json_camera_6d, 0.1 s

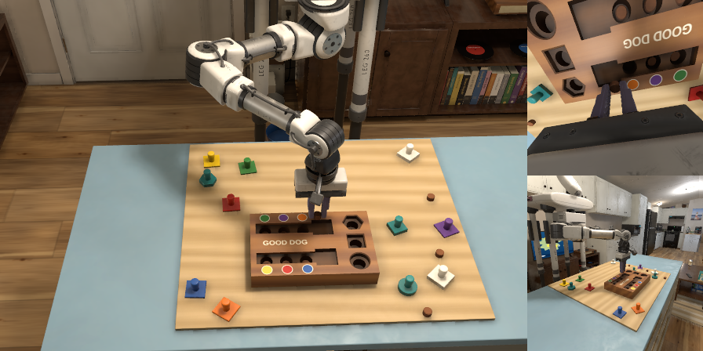R 125 84 1340, 0 71 71, -100 3 -3, 18. Base. Camera 1093, 0 -71 -71
{"arm": {"position": [0.125, 0.084, 1.340], "rotation": [0.041, 0.706, -0.707, -0.999, 0.032, -0.027], "gripper": 0.018}, "base": [0.000, 0.000, 0.000]}

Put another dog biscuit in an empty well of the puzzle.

{"arm": {"position": [0.098, 0.097, 1.331], "rotation": [0.033, 0.706, -0.707, -0.999, 0.026, -0.021], "gripper": 0.014}, "base": [0.000, 0.000, 0.000]}
